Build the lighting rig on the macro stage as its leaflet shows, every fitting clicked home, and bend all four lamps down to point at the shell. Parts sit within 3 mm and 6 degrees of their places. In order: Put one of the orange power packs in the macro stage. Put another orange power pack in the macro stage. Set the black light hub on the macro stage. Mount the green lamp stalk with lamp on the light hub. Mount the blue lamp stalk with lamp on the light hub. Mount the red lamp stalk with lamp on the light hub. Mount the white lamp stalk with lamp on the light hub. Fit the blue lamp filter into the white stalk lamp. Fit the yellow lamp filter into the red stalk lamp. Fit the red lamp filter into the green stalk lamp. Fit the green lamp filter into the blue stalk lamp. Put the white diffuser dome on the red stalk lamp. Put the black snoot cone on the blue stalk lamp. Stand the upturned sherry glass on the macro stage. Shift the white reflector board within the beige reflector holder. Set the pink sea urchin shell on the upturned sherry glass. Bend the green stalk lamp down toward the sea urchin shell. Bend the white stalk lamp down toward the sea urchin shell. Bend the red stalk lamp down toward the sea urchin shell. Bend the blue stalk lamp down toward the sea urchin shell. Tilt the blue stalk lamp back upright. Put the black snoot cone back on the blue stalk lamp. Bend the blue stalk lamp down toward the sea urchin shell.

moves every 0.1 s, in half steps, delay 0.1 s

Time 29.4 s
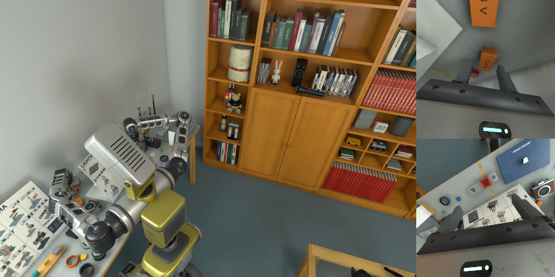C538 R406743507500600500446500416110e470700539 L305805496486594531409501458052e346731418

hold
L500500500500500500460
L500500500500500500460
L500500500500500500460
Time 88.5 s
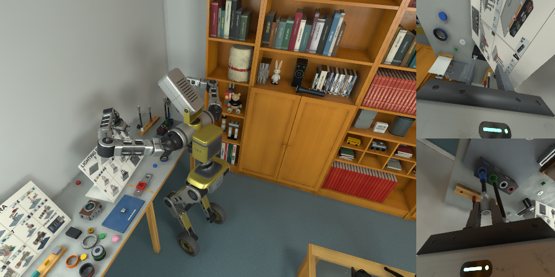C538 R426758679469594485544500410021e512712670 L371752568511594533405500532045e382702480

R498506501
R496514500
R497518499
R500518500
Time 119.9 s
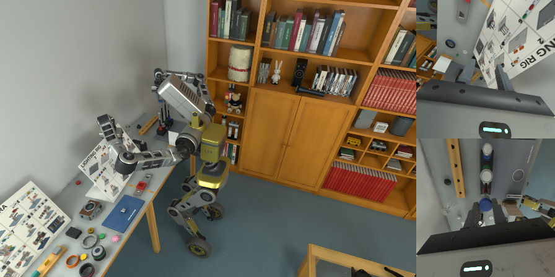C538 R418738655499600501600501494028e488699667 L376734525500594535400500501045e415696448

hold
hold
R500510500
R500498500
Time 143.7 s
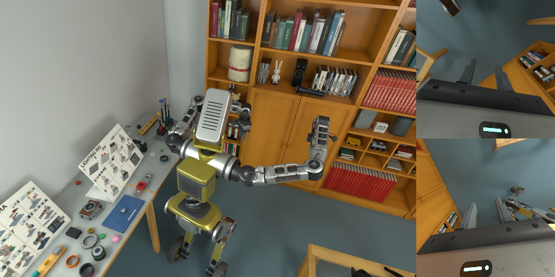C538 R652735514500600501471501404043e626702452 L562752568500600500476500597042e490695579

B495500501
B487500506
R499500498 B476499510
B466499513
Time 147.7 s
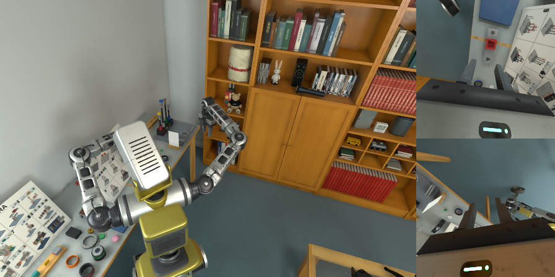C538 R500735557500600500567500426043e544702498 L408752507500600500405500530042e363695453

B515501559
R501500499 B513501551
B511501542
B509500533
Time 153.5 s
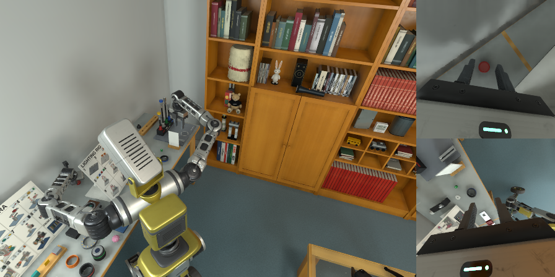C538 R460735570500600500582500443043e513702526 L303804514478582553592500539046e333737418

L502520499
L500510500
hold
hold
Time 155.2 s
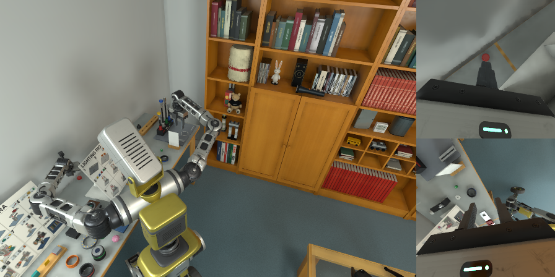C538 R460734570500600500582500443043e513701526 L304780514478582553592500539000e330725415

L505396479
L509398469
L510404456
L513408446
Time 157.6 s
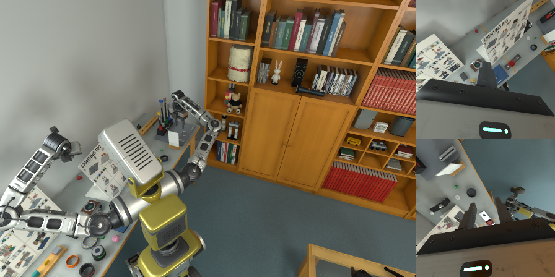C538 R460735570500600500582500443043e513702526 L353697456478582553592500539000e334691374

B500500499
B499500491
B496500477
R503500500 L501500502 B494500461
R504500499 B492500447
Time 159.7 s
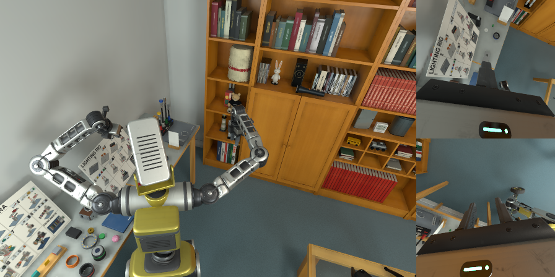C538 R548735533500600500537500407043e568702467 L395697498511582556598500480000e335691440

B509500424
L502500501 B510499424
B510499427
B509499432
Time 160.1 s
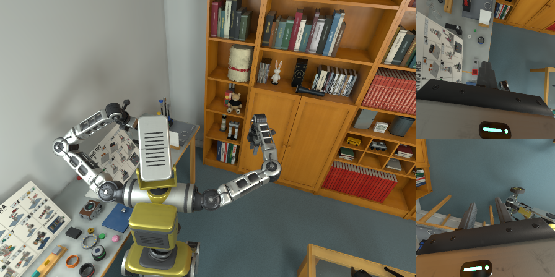C538 R573734513500600500516501401043e578702445 L416697512523582552591500459000e345691470

R500500500 B507500440
L498500498 B506500450
B505500461
R498500502 L498500500 B503500474
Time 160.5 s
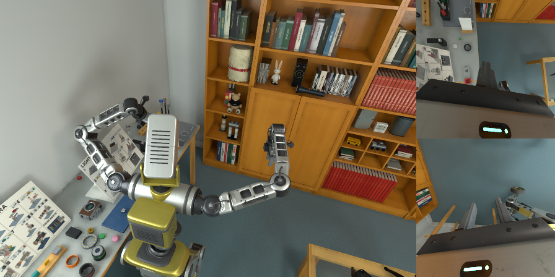C538 R590735493500600501498501400043e582702425 L436697521532582547582500443000e357691492

R498500502 L498500500 B501500488
R496498502
R498500502 L496500500
hold
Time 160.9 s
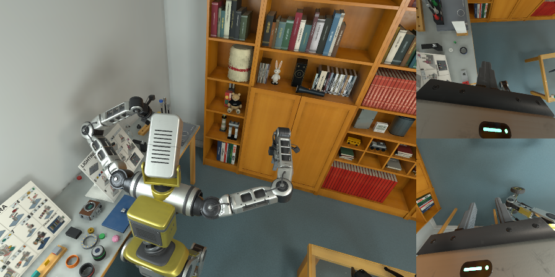C538 R594734488500600501493501400043e582702420 L441697522535582546580500439000e361691497

hold
hold
R500498500 L500498500
R500490500e500490500 L500490500e500490500
R500476500e500476500 L500476500e500476500
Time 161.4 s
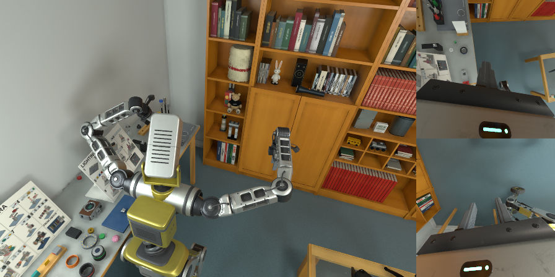C538 R594735488500600500493500400043e582702420 L440697522535582546580500439000e361691497

R500464500e500464500 L500464500e500464500
R500454500e500458502 L500454500e502456500
R500446500e498454502 L500448500e504452500
R500452500e498456502 L500452500e502456500
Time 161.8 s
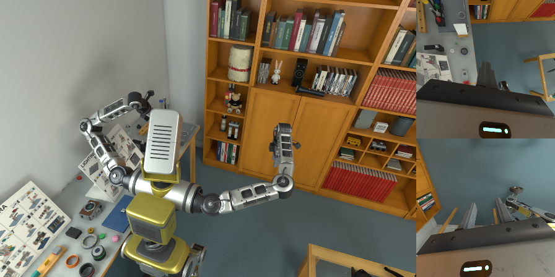C538 R594727488500600500493500400043e582695420 L440689522535582546580500439000e361684497

R500458500e500458500 L500458500e502460500
R500464500e500462500 L500462500e500462500
R500462500e500462500 L500462500e500462500
R500464500e500462500 L500464500e500462500
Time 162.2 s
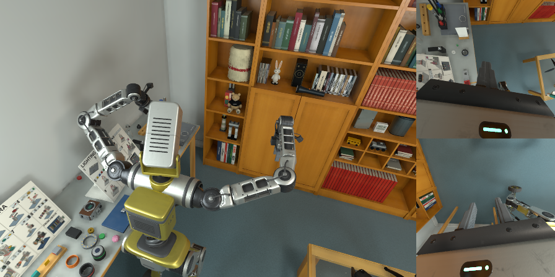C538 R594717488500600500493500400043e582686420 L440680522535582546580500439000e362675497

R500462500e500462500 L500462500e500462500
R500462500e500462500 L500462500e500462500
R500464500e500462500 L500462500e500462500
R500464500e500462500 L500464500e500462500
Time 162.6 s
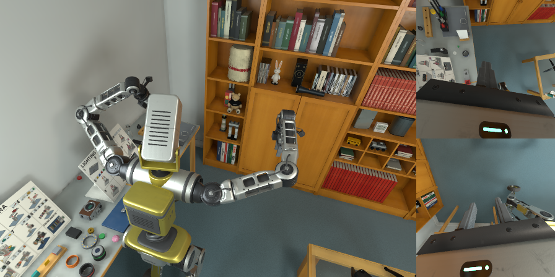C538 R594709488500600500493500400043e582678420 L440672523535582546580500439000e362667497

R500462500e500462500 L500464500e500462500
R500462500e502462500 L500464500e498462500
R500470500e502464496 L500470500e496464500
R500484500e502474496 L500482500e496476500
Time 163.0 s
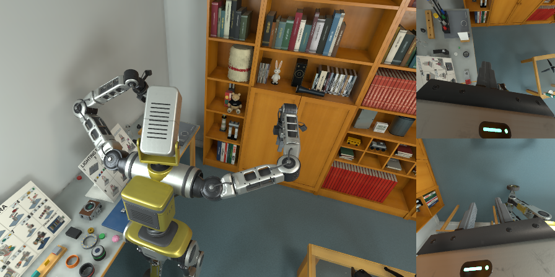C538 R594701488500600500493500400043e582670420 L440664522535582546580500439000e361659497

hold
R500498500
R500498500
hold
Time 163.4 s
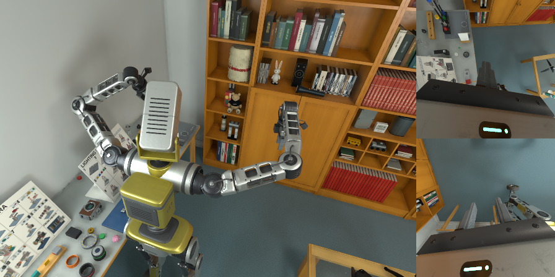C538 R594699488500600500493500400043e582666420 L440662522535582546580500439000e361656497

hold
L476514506498496500540
L451532515494490499540
L428550521492484499537
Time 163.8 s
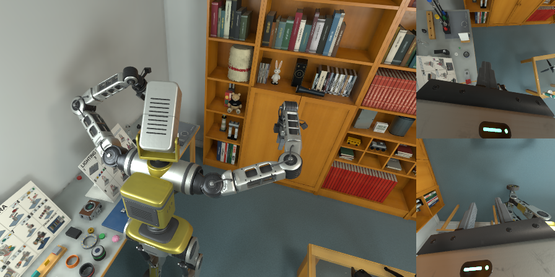C538 R594699488500600500493500400043e582666420 L439662523534582546580500440009e360657497

L416562522490482499500
L412570522490480501500
L410570524490480501500
L410570524490480501500
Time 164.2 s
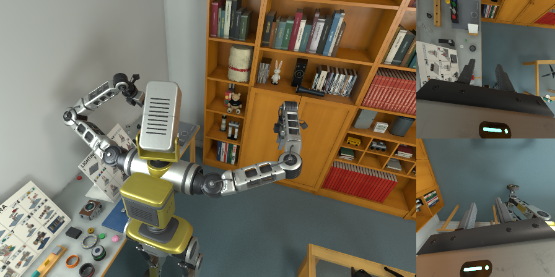C538 R594699488500600500493500400043e582666420 L422675528529585544587495451046e348670490

L410570524492480499500
L410570524492480501500
L410568524492480501500
L412568524492478501500
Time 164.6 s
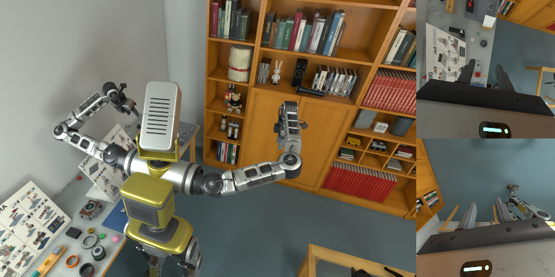C538 R594699488500600500493500400043e582666420 L403690533523588542593492465046e339683478

L412570524492478501500
L410568522492478501500e487534451
L407568517492478501500e490534453
L406566509492476501500e492530453
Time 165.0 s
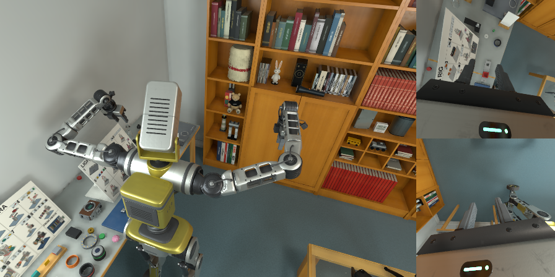C538 R594699488500600500493500400043e582666420 L383705538516590540598491480046e335690467

L404564501492474501500
L403562489492472501500
L402558479492470503500
L403552467494468503500
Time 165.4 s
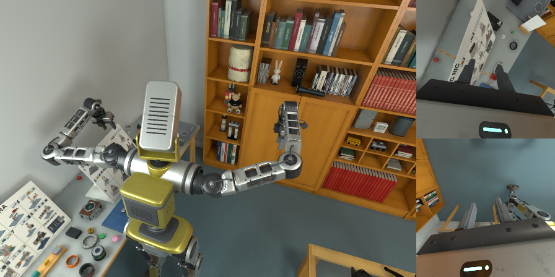C538 R594699488500600500493500400043e582666420 L363719538509593537600490500046e333696456

L404548457494466503500e503526442
L405544448494466503500e507528441
L406540442494466503500e508522439
L408538438494464503500e508512439
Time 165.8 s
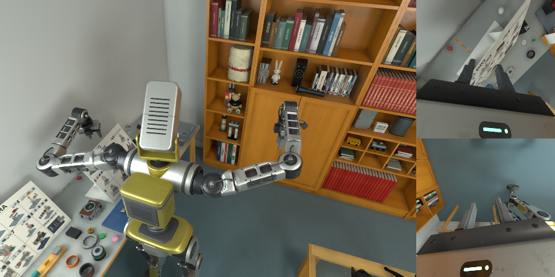C538 R594699488500600500493500400043e582666420 L342730530499594533597492524046e334701443

L408536436496464504500e511512445
L408536436496466504500e513512449
L410536434496466504500e516512450
L410536434498464504500e516512456
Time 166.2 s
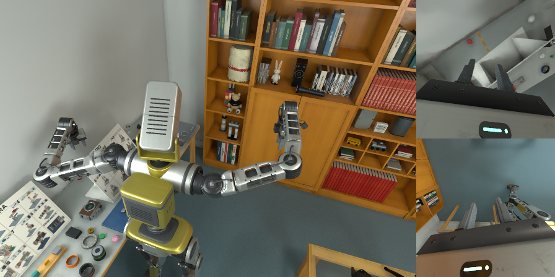C538 R594699488500600500493500400043e582666420 L322738516489595529587495548046e336704431

L410536434499464506500e514508461
L410536434499466506500e513510469
L412534438501466506500e512510475
L425528449502472504500e510508481
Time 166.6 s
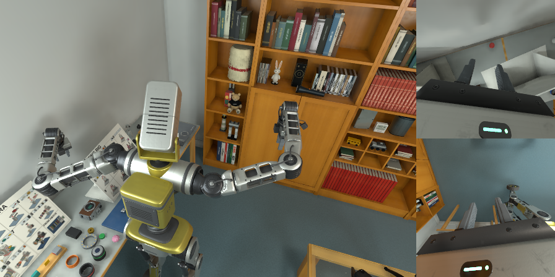C538 R594699488500600500493500400043e582666420 L303746502479595523572499569046e339706422

L444522459500478504500e507506487
L470512477500488504500
hold
hold
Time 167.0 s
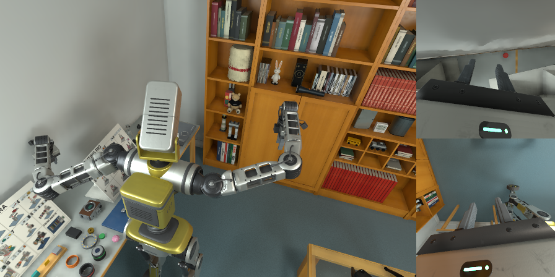C538 R594699488500600500493500400043e582666420 L290751493473594520560500580046e341708419

hold
hold
Le495474494
Le489444493
L500500500e489434493
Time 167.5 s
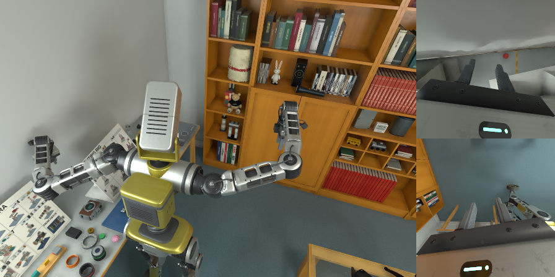C538 R594699488500600500493500400043e582666420 L290751493472594521560500580046e340706419

Le492436497
Le492436503
Le492436505
Le497434508
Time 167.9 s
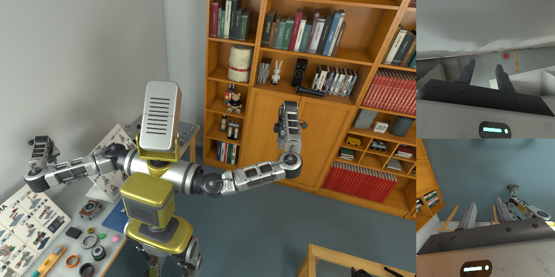C538 R594699488500600500493500400043e582666420 L290751493472594520560500580046e338692418

Le499438510
Le499440516
Le500440522
Le500444526
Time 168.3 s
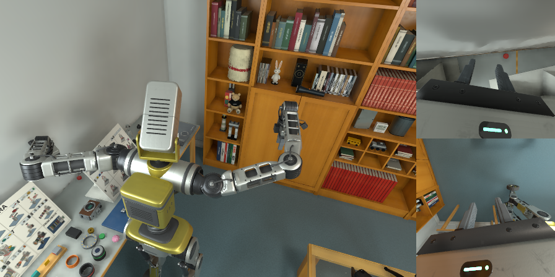C538 R594699488500600500493500400043e582666420 L290751493472594520560500580046e338678421

Le503446528
Le505444532
Le505450534
Le507456533
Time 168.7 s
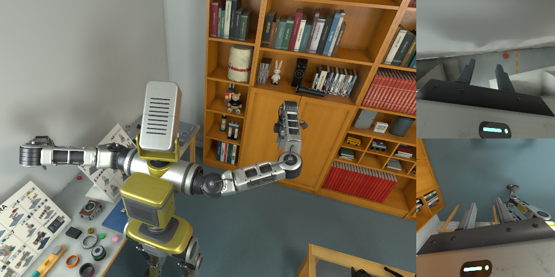C538 R594699488500600500493500400043e582666420 L290751493472594520560500580046e338666427

Le507460535
Le507466533
hold
hold
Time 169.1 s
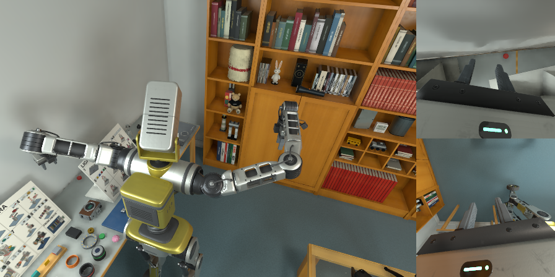C538 R594699488500600500493500400043e582666420 L290751493472594520560500580046e340657434

L505522516
L511546533
L517570551
L519580556
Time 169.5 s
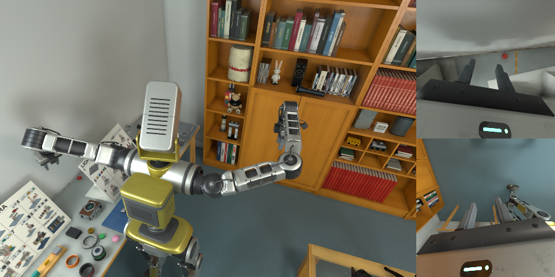C538 R594699488500600500493500400043e582666420 L291755496473594520560500580046e339659439

L524586560
L522586560
L522584560
L522584560
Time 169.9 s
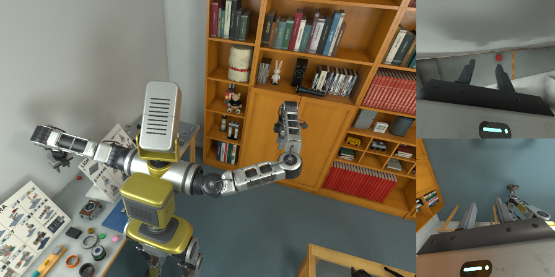C538 R594699488500600500493500400043e582666420 L296773509473594520560500580046e335668455

L520584560
L515582557
L510570539
L506554518
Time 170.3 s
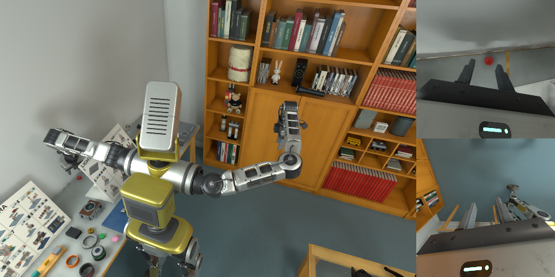C538 R594699488500600500493500400043e582666420 L300791522473594520560500580046e335684469

L500530504
hold
hold
hold
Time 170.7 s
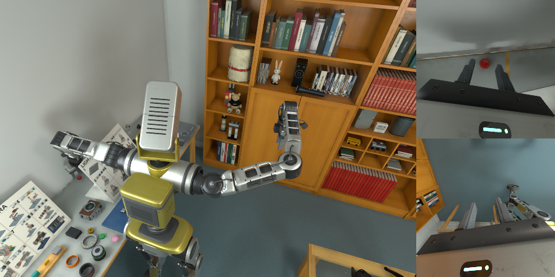C538 R594699488500600500493500400043e582666420 L301799524472594520560500580046e337690474

hold
L498522502
L496544504
L498548502
L498534502
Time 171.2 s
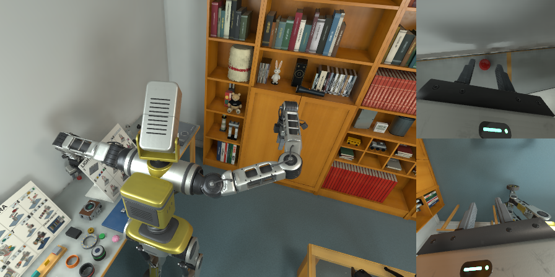C538 R594699488500600500493500400043e582666420 L300803524473594520560500580046e338694476

L498518500
hold
hold
hold
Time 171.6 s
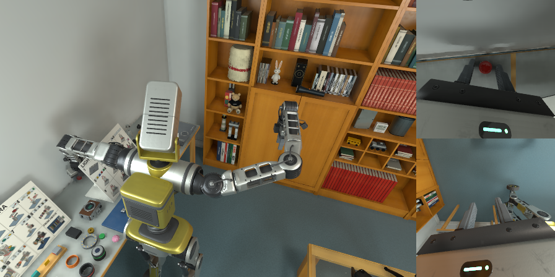C538 R594699488500600500493500400043e582666420 L300808524472594520560500580046e339698478

L500500500500500500460
L500500500500500500460
L500500500500500500473
hold
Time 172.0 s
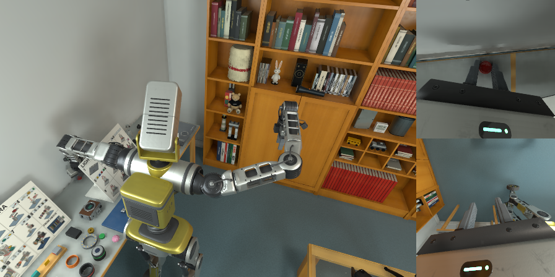C538 R594699488500600500493500400043e582666420 L300808524472594520560500580027e339698478

L500486500
L500462500
L499434494
L497412486
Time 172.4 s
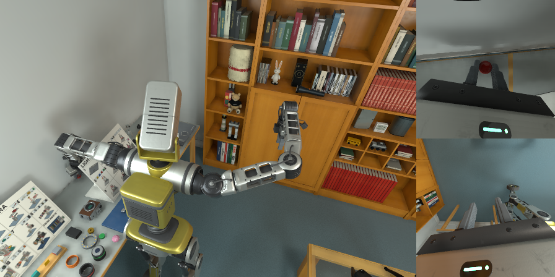C538 R594699488500600500493500400043e582666420 L300803524472594520560500580027e338695476

L492398479
L491394473
L491392469500500498500e494424430
L489392467
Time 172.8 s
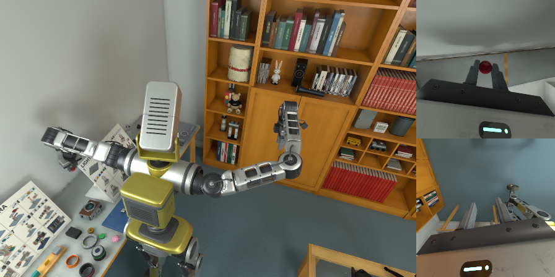C538 R594699488500600500493500400043e582666420 L298781520472594521560500580027e335679466

L489394467
L489394469
L491404473
L492422477
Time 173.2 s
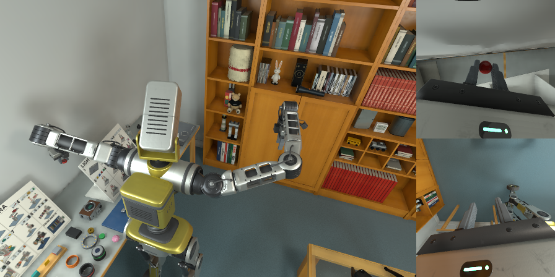C538 R594699488500600500493500400043e582666420 L296758513472594521559500580027e336664451

L495450484
L497478494
hold
hold
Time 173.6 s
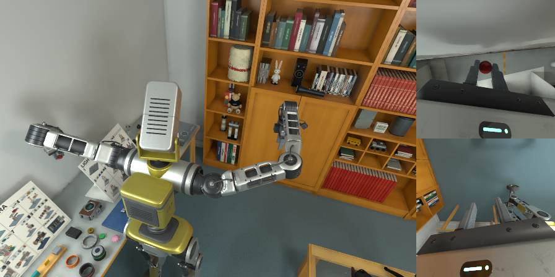C538 R594699488500600500493500400043e582666420 L295749510473594520560500580027e338659445

hold
Le495512488
Le490528479
Le489536473
Le489540473
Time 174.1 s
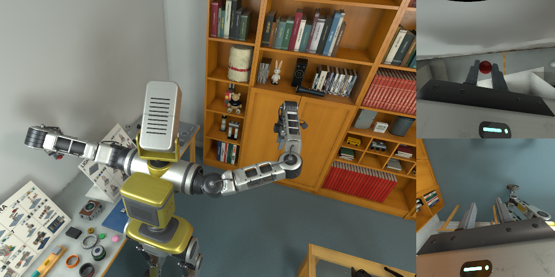C538 R594699488500600500493500400043e582666420 L295749510473594520560500580027e337661442

Le491542471
Le492544475
Le494544476
Le494548480
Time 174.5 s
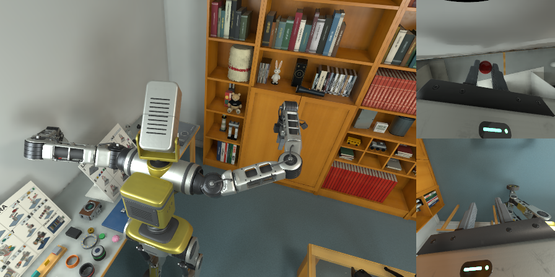C538 R594699488500600500493500400043e582666420 L295749510473594521560500580027e335671437

Le496550480
Le497548486
Le499550486
Le499552488
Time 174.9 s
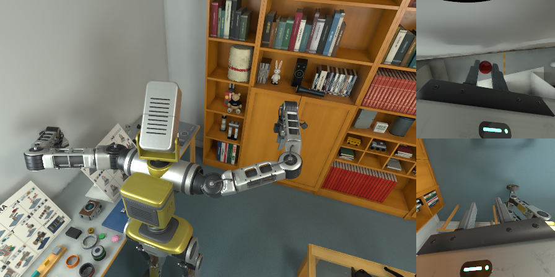C538 R594699488500600500493500400043e582666420 L295749510473594521560500580027e334681433

Le503554490
Le503554494
L500500500e504554500
Le506554501
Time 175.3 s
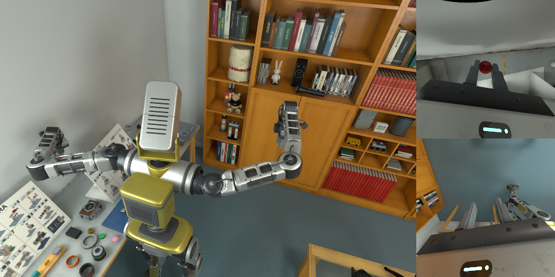C538 R594699488500600500493500400043e582666420 L295749510473594521560500580027e334692431

Le508556503
Le509554507
Le511552509
Le511552513
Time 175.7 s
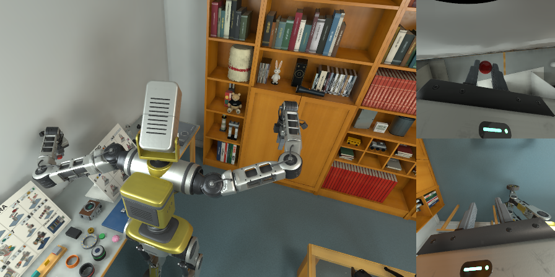C538 R594699488500600500493500400043e582666420 L295749510473594521560500580027e336704432

Le513552515
L500502500e516550517
Le511532513
hold
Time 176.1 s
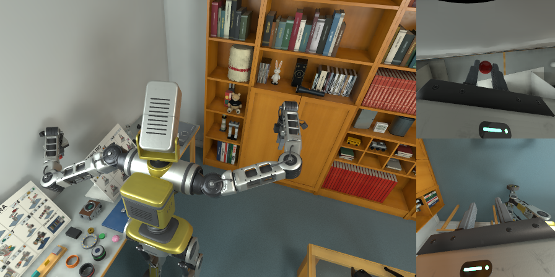C538 R594699488500600500493500400043e582666420 L295749510473594521560500580027e339715435

hold
hold
L508472501
L522446504500502500500
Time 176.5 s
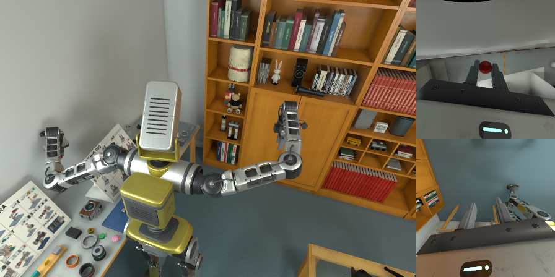C538 R594699488500600500493500400043e582666420 L295749510473594520560500580027e339716435

L557444509500508500500
L588460514500512500500
L604472517498514500500e493476489
L610478518498514498500e489468493
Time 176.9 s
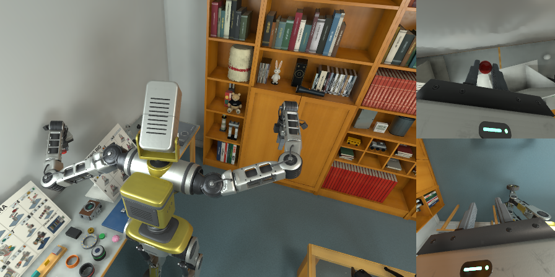C538 R594699488500600500493500400043e582666420 L306739512473594522563500577027e338713435

L610480518500514496500e488462501
L610480518500514496500e489466509
L612482518500516498500e490476523
L612484520500516500500e489474535
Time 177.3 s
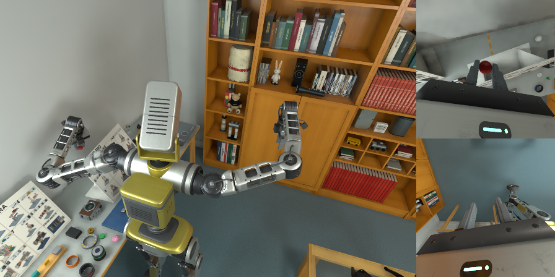C538 R594699488500600500493500400043e582666420 L329734515476594524571500570027e336706434

L610486522500516498500e488464545
L611488524500516498500e489466557
L611492526500516498500e492472569
L611494528500518498500e497472581
